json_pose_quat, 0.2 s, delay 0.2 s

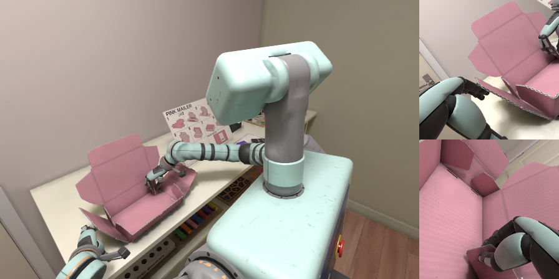R 566 -74 44, 16 -1 -99, 53 85 8, 0, tips 12 35 104, 17 45 106, 3 44 104. L 462 198 83, 33 -33 -88, -91 12 -39, 81, tips 13 10 103, 18 -89 104, 3 -90 106. Base. Camera -26 303 632, 55 -69 -47, -78 -62 0
{"right": {"position": [0.566, -0.074, 0.044], "rotation": [0.081, 0.277, 0.957, 0.019], "gripper": 0.000, "thumb": [0.012, 0.035, 0.104], "index": [0.017, 0.045, 0.106], "middle": [0.003, 0.044, 0.104]}, "left": {"position": [0.462, 0.198, 0.083], "rotation": [0.024, -0.617, 0.748, -0.241], "gripper": 0.081, "thumb": [0.013, 0.010, 0.103], "index": [0.018, -0.089, 0.104], "middle": [0.003, -0.090, 0.106]}, "base": [0.000, 0.000, 0.000]}

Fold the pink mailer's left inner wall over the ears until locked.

{"right": {"position": [0.565, -0.073, 0.033], "rotation": [0.077, 0.277, 0.958, 0.020], "thumb": [0.022, 0.059, 0.091], "index": [0.016, 0.023, 0.095], "middle": [0.004, 0.037, 0.101]}, "left": {"position": [0.459, 0.143, 0.090], "rotation": [0.119, -0.633, 0.725, -0.244], "thumb": [0.013, 0.011, 0.104], "middle": [0.003, -0.091, 0.106]}}
